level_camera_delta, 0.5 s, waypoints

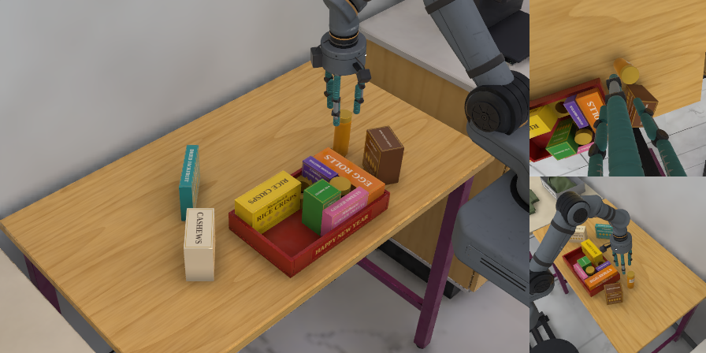R 199 1056 1448, 6 100 6, 36 -8 93, 59. Base. Camera 1216, 1 66 75, 100 -2 0

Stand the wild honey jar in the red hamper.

R514510542494492507500 B500500500
